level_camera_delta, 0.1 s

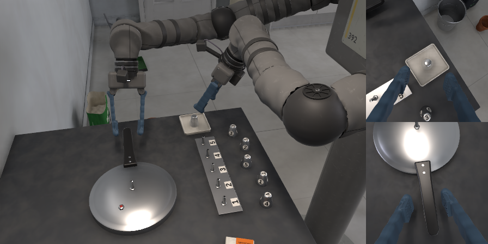R -164 584 708, -3 90 -44, -98 -12 -19, 50. L 59 553 804, -39 90 22, 50 0 87, 60. Camera 666, -1 62 78, 100 2 0

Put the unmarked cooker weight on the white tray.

R502464518500500499510 L500500500500500500500
